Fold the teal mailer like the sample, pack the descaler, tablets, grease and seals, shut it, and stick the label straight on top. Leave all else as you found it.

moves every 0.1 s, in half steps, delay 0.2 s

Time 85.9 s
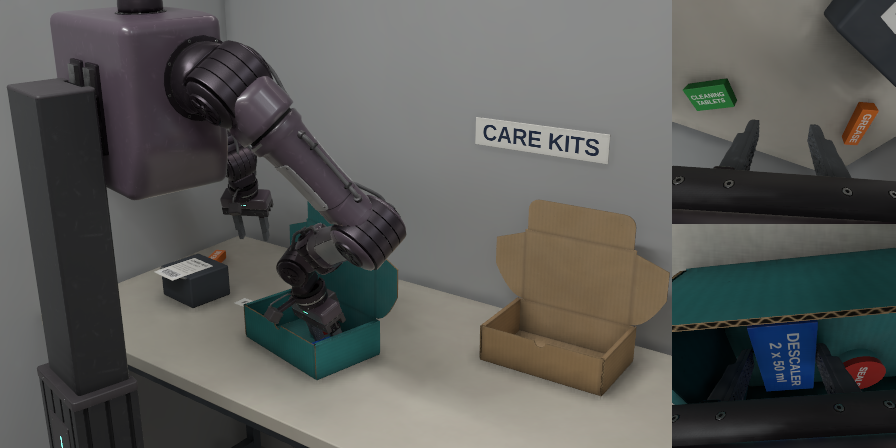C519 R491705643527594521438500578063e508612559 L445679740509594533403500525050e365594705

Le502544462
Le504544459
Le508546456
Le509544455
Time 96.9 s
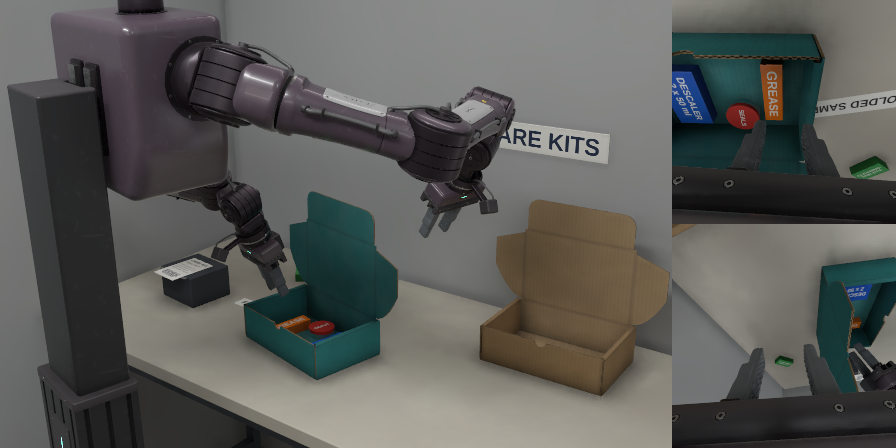C519 R541643645469586542420500440040e531576550 L463682671529594518446500584037e363614685

L479500602500522500500
L479500602500522500500
L484498601500522500500
L490500602500520500500
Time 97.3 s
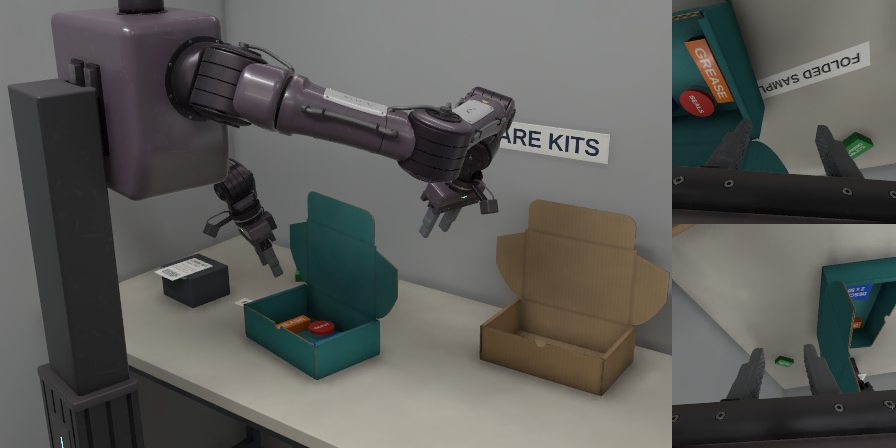C519 R541643645469586541420500440040e531576550 L458680694532594513461500592067e358606691

L502500601500520500500
L514500601502522501500
L529500598502522501500
L542502591500522500500
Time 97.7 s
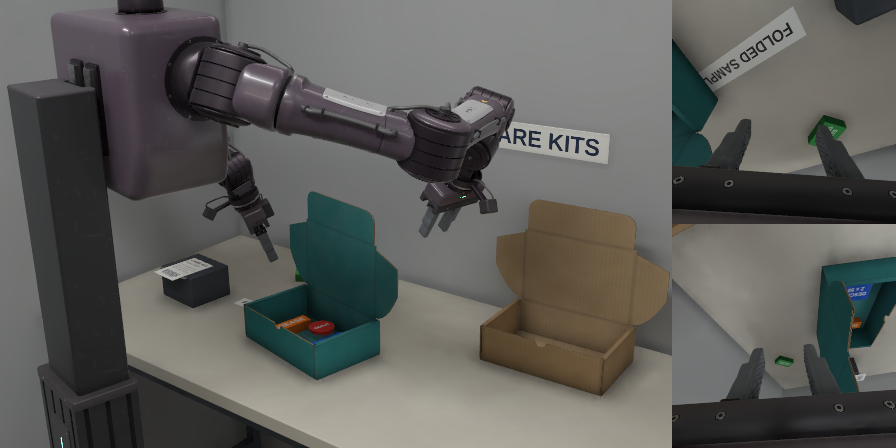C519 R541643645469586541420500440040e531576550 L457680717533594508477500597067e360601697

L549514577500522500500
L548530562502520501500
L530524537502512501500
L509508512
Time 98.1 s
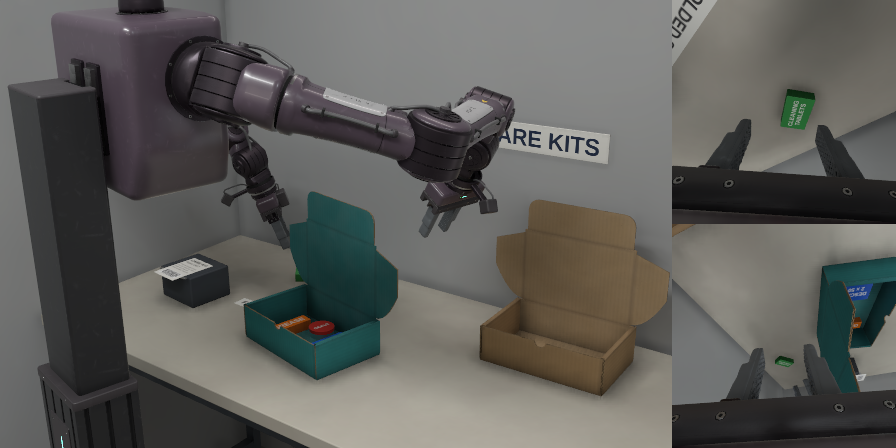C519 R541643645469586541420500440040e531576550 L465682737534594502494500600067e376602703

L498498499501500498500
hold
hold
L498500499
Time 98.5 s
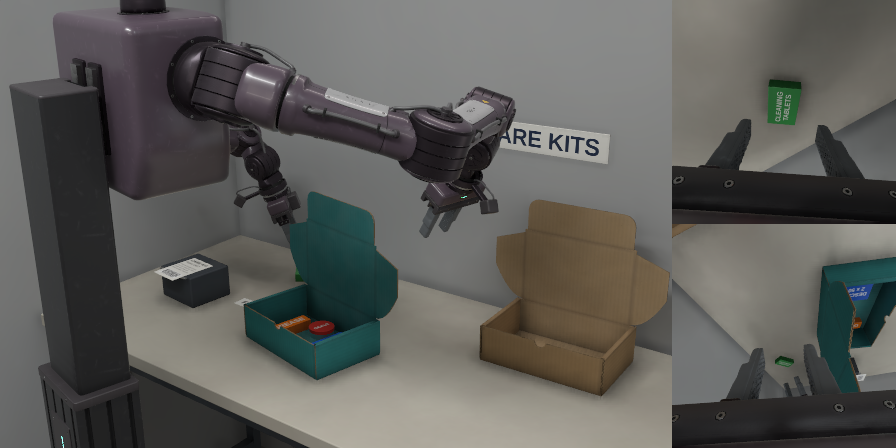C519 R541643645469586541420500440040e531576549 L470685743534594500500500600067e383602704

hold
R501500498
L501498498
R499498497
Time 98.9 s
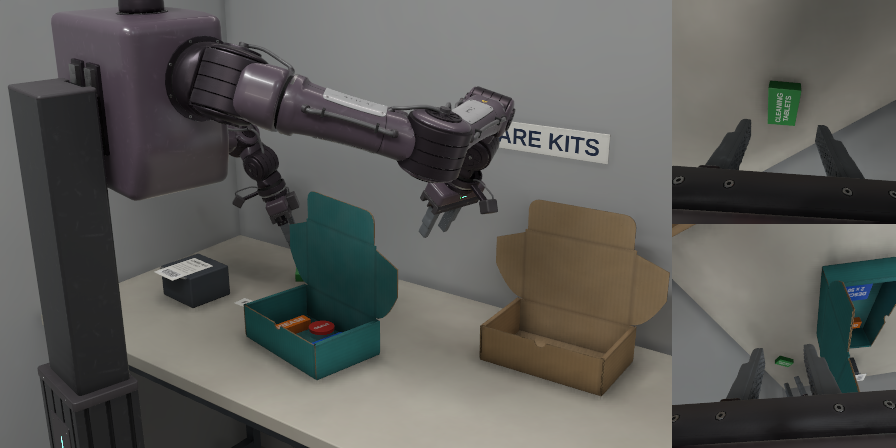C519 R541643645469586541420500440040e531576550 L470686743534594500500500600067e383602704

hold
R499500497
hold
L502512496500500500497
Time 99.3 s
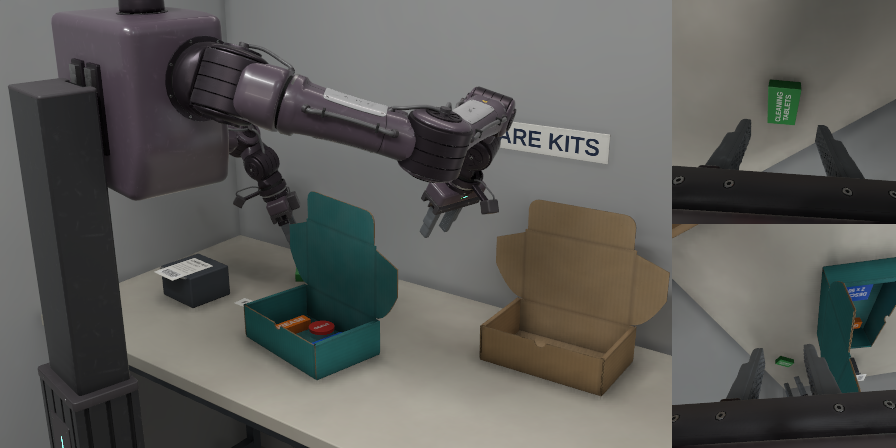C519 R542643645469586541420500440040e531576550 L470686743535594500500500600067e384602704

L514540496
L522564496
L525572495502500501500
L522564496502500501497
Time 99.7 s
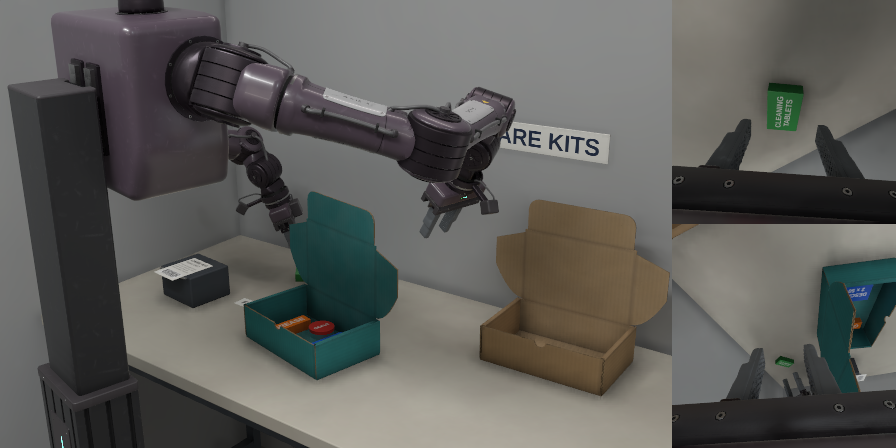C519 R542644645469586541420500440040e531576550 L472692742534594500500501600066e387604703

L517546498
L507526499502500501497
L501510498
L496500498500500500497
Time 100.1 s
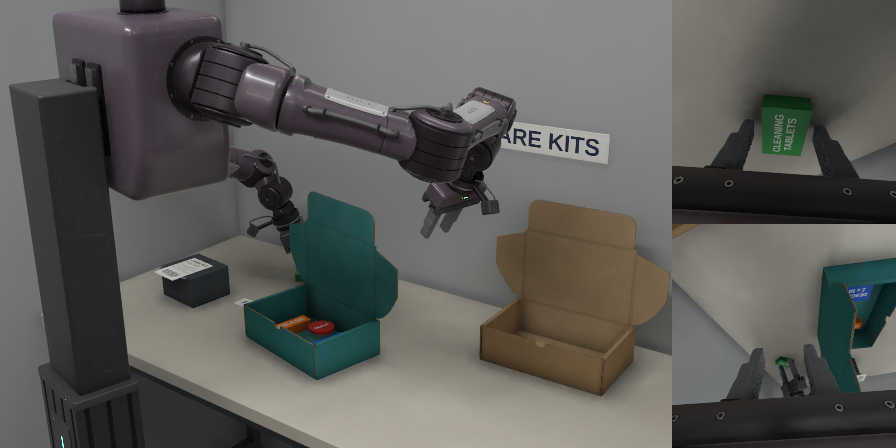C519 R542644645469586541420500440040e531576550 L477705742534594500500500600058e399606700

hold
L499496497500500500497
hold
L499498497500500500497
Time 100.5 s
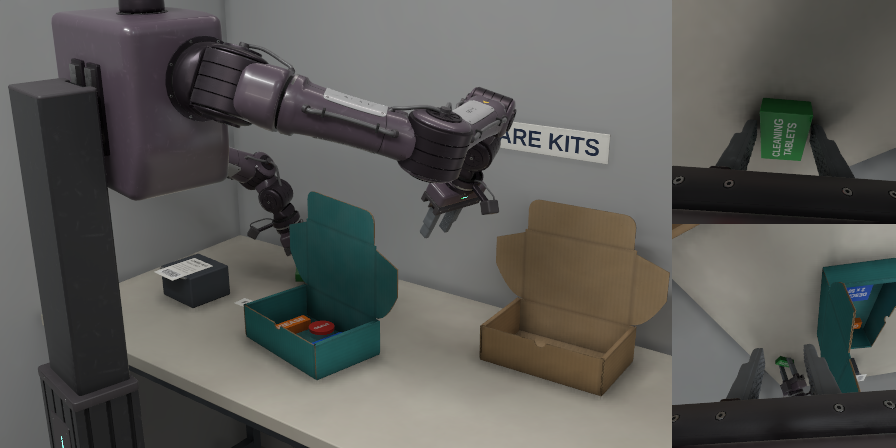C519 R542644645469586541420500440040e531576550 L477706742534594500500500600052e401606700

hold
L497496496501500498497
L496496498
L496498498500500500497
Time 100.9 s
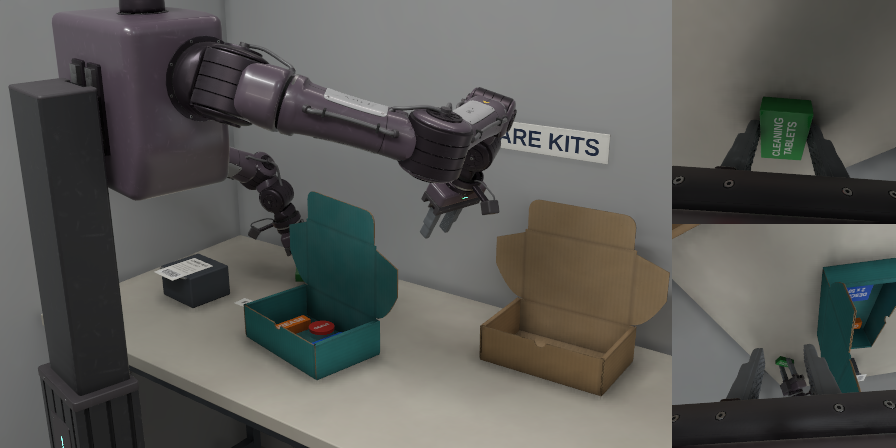C519 R542644645469586541420500440040e531576550 L477706742534594500500500600046e401606700

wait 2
L499498497
L499496497
L499474497
L498446499
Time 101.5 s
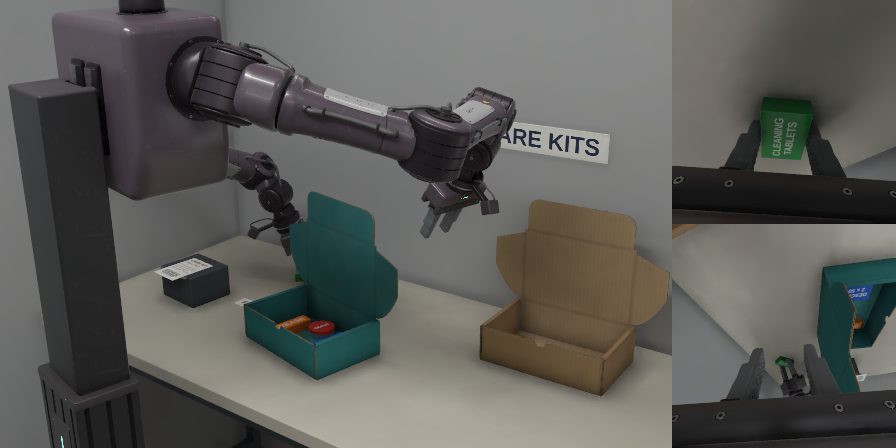C519 R542644645469586541420500440040e531576550 L477706742534594500500500600044e400606700

L496432498
L496432495
L497454496
L499484497
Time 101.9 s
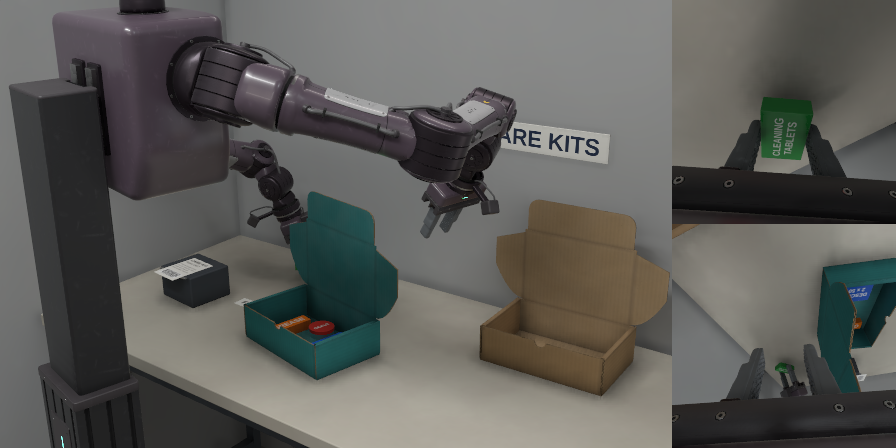C519 R542644645469586541420500440040e531576550 L477696742534594500501500600044e395605702

hold
L500498500
hold
hold
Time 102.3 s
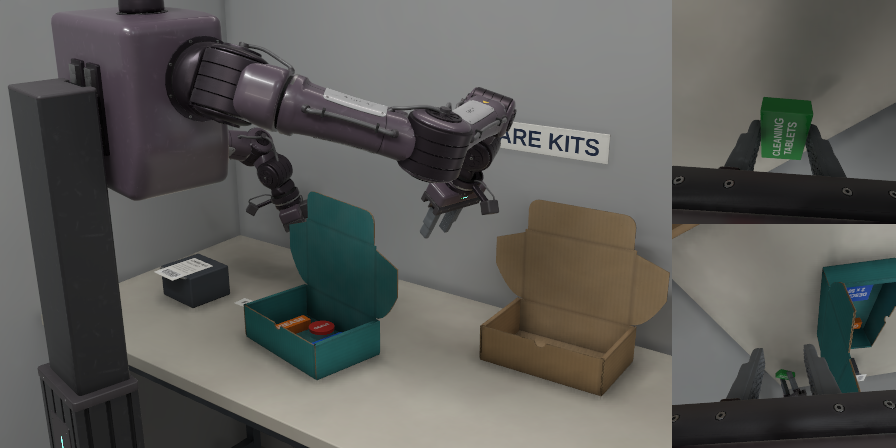C519 R542644645469586541420500440040e531576550 L477691742534594500500500600044e393604703

R496496495 L495496497
R496496495 L496496495
L497496496
R496498498
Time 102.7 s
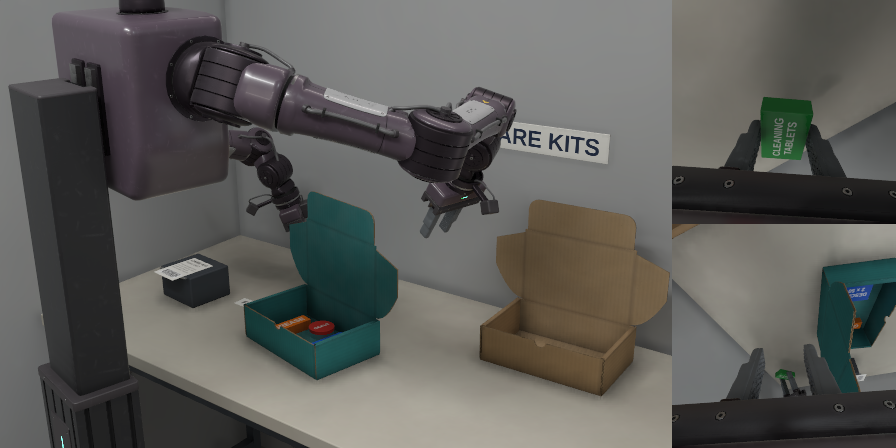C519 R542643645469586541420500440040e531576549 L477691742534594500501500600044e392604703

hold
hold
B497500501
B487498503
B471495506
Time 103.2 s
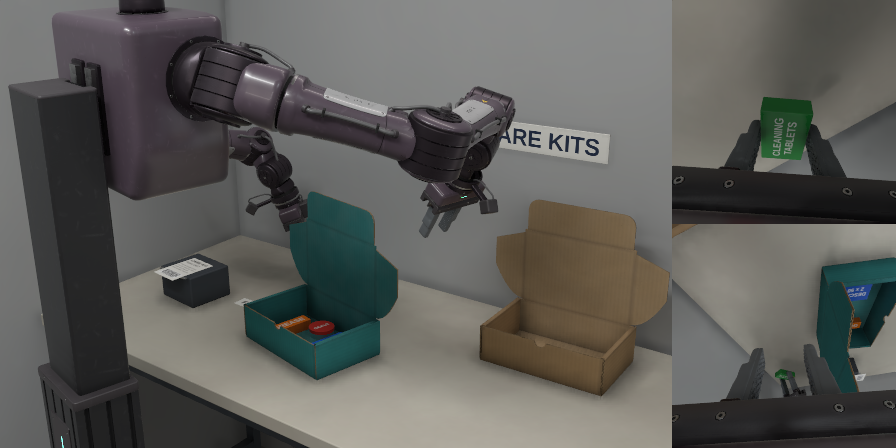C519 R541643645469586541420500440040e531576549 L477690742534594500500500600044e392604703

B458493508
B453492509
B458493508
B470495506
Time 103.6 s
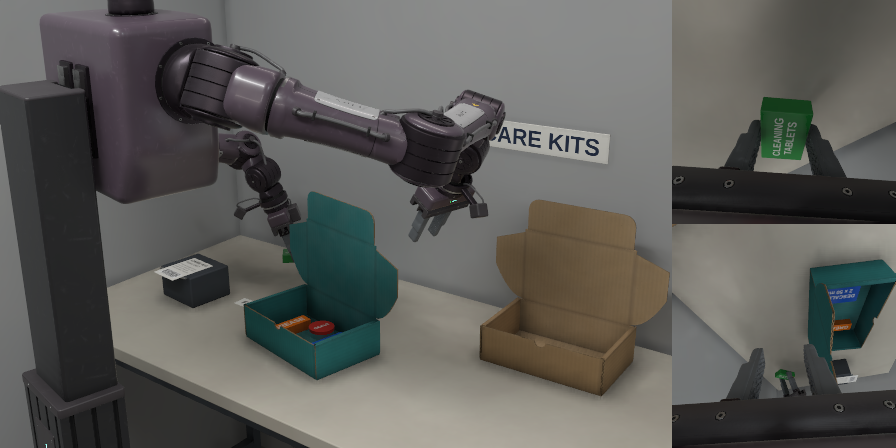C519 R534644640468586540421500439040e524576542 L467691736533594500499500600044e381604694

B487498503
hold
hold
hold
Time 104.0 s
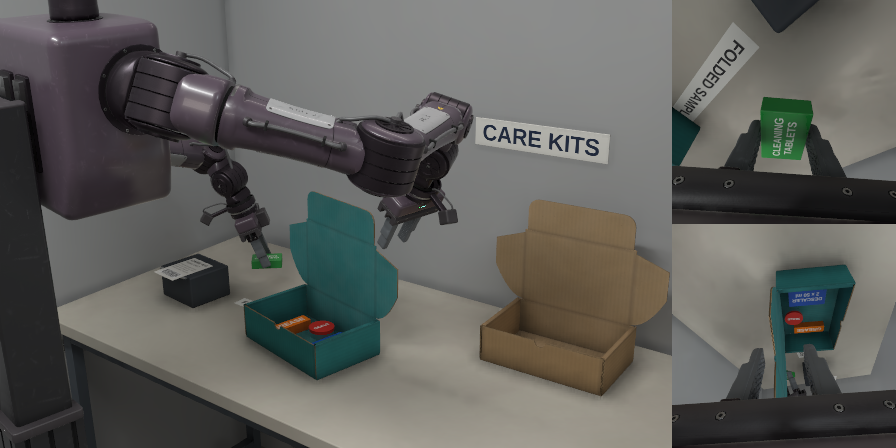C519 R521642629468586541422501438040e515576535 L453689724534594502497499600044e372604683

hold
hold
hold
hold
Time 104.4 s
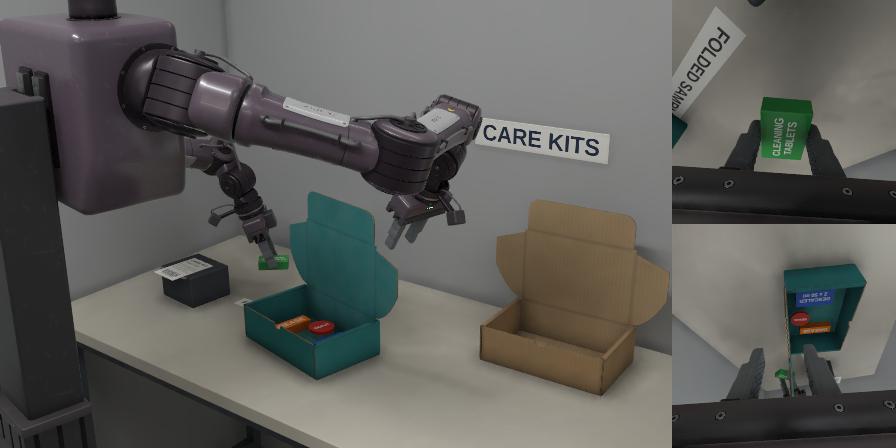C519 R524644632468586540422500437040e516576535 L456691727533594501497500600044e372604684

hold
hold
L503492476500494500500
L503484448500490500500
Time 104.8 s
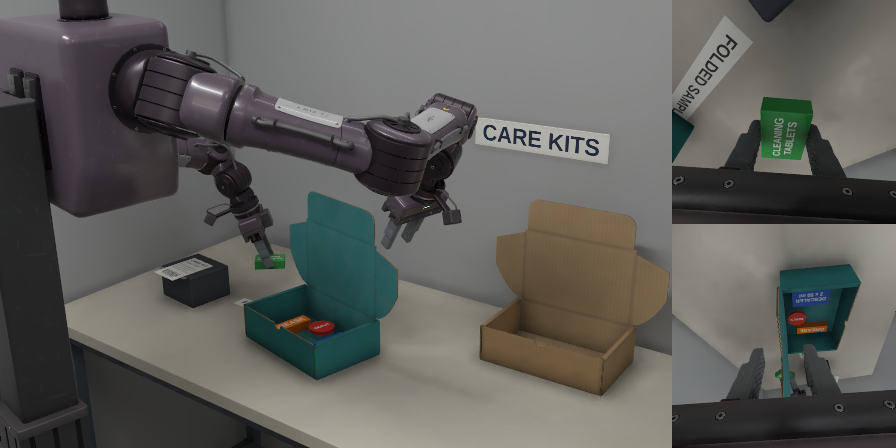C519 R523643631468586540422500437040e516576535 L455690726534594501497500600044e372604684

L505478424500484500500
L512474409501480498500
L514474401500480500500
L516476402500478500500
